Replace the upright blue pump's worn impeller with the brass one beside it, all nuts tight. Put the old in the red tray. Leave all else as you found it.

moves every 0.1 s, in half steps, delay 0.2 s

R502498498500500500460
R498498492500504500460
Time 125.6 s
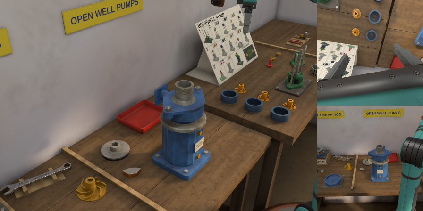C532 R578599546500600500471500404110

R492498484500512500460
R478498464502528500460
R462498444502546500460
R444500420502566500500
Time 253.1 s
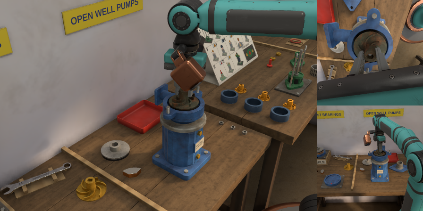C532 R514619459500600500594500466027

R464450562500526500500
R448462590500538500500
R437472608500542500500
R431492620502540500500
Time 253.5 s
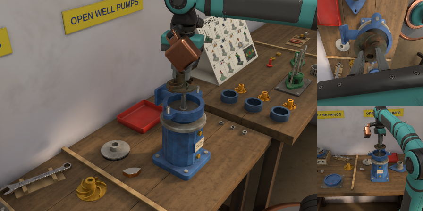C532 R511608464500600500591500459027

R431512622502534500500
R435542614502526500500
R444568604
R452592592
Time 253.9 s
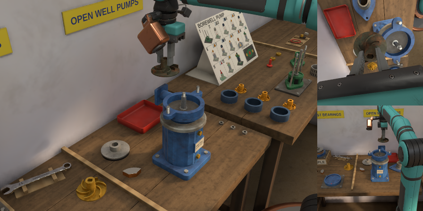C532 R499606484500600500579500439027

R458608580502496502500
R464618570500490502500
R468624562500486500500
R472628556500482500500
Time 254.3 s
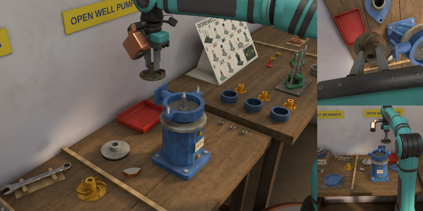C532 R489620501500600500575500434027

R474628550502480500500
R476622544502482500500
R478610538500484500500
R484592530500486500500
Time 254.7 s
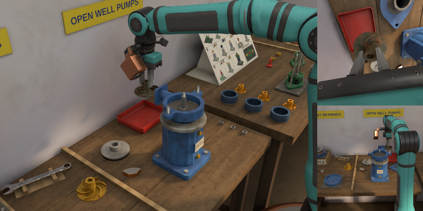C532 R483643512500600500581500442027

R490574522500490500500
R496550512
R498532504
R500514498
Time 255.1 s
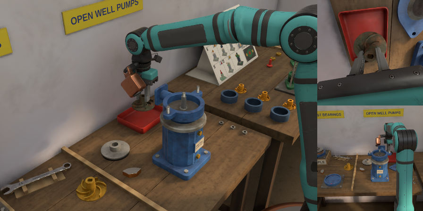C532 R480661518500600500586500449027

hold
hold
hold
hold
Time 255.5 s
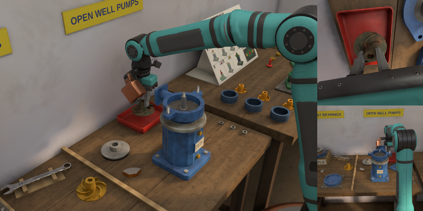C532 R479666518500600500586500449027

hold
R500494498
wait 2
R504500502
R506508508
R506526508
R504542506
R502546500
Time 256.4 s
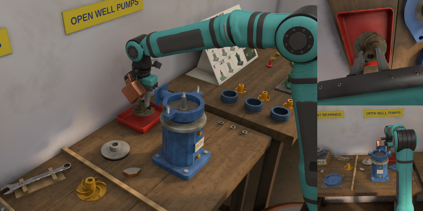C532 R480667519500600500586500449027

R500540498
R500528498
R502518498
R502508498
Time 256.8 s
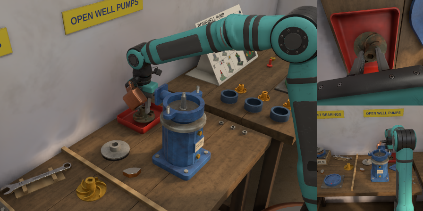C532 R480675520500600500586500449027

hold
hold
R500498498500498500515
hold
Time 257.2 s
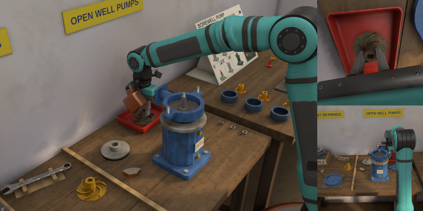C532 R480678520500600500586500449027

hold
hold
R502494498
R502484498
R502472496
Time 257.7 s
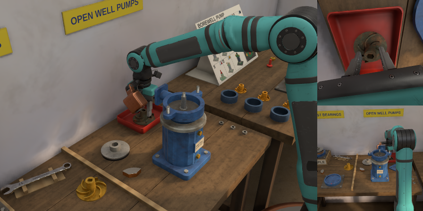C532 R480678520500600500587500450042

R498460488
R492454476500502500500
R480454448
R468456420500504500500
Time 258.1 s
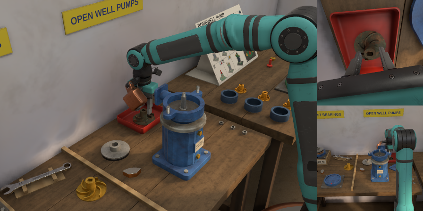C532 R480675520500600500587500450042

R459458392500506500500
R451456376500506500503
R449456368500506500500
R447456364500506502500
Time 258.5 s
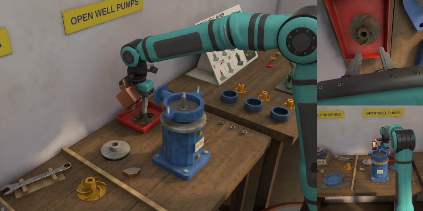C532 R475667508500600500586500448042

R449456364500506502500
R449458364
R447466364498506500500
R445474362498506500500
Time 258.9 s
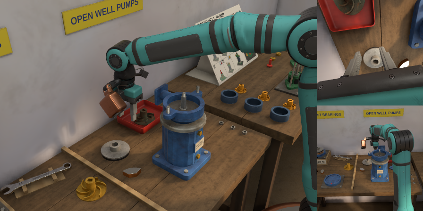C532 R466659485500600501583500445045

R445488362498506500500
R447504362500506502500
R447522364500506502500
R447534366498506502500
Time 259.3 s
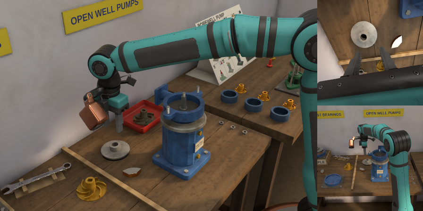C532 R457655461500600501582500442045

R451540374498506500500
R457540386
R464540408498504500500
R472538430
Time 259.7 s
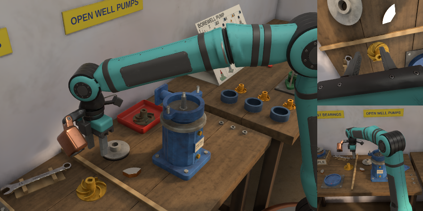C532 R448660438500600501579500439045

R484532460
R494526482
hold
R502506500
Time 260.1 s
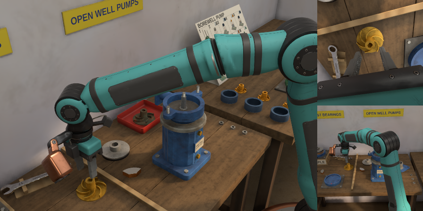C532 R443666424501600500578500438045

hold
hold
hold
hold
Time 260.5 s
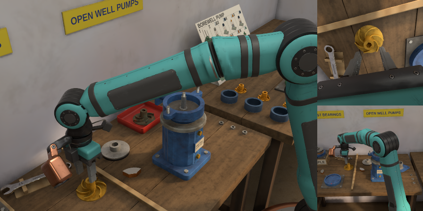C532 R442669423500600500578500438045

hold
hold
R504498504
hold
hold
R502496500
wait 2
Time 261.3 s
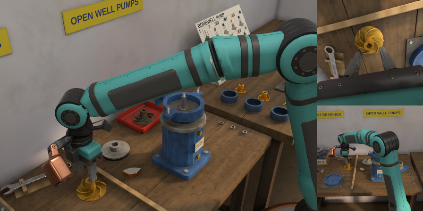C532 R443669424500600500578500438045

R506506506
R510516512
R510534512
R506544508
R504544504
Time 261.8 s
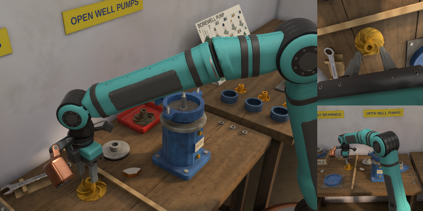C532 R443671425500600500578500438045

R502532502
R502514502
hold
R502500500
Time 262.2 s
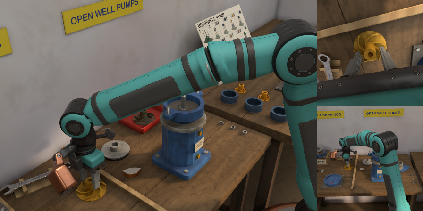C532 R444678425500600500578500438045

R502498500500502500460
R502498500500502500460
R502498500500500500463
hold
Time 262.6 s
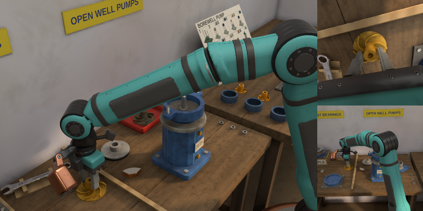C532 R444678425500600500578500438037

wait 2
R502486502
R504472502
R514444508
R526416516500498502500
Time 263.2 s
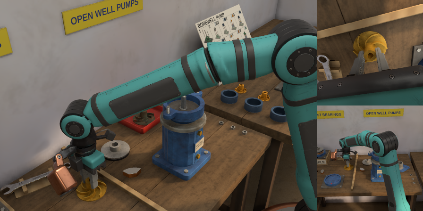C532 R444678425500600500578500438027

R540388526500494502500
R550374532
R558366536500492500500
R562366538500492500500
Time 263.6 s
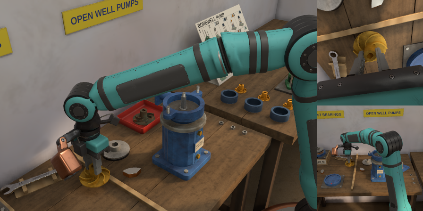C532 R448664428500600500579500439027

R566366540
R570370540
R576376542502504500500
R584382544502512500500
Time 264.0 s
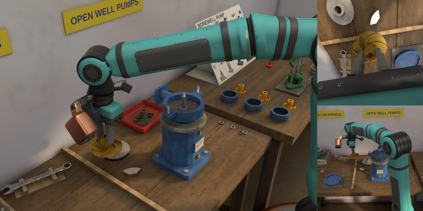C532 R457644434500600500582500442027

R596392546500520500500
R606402549500528500500
R616416549500538500500
R624428549500546498500
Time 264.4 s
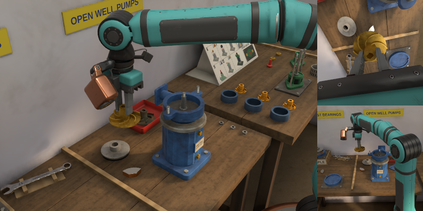C532 R473622443499600500577500436027

R630442549500552498500
R630454549500556500500
R620468545502554500500
R606478539502550500500
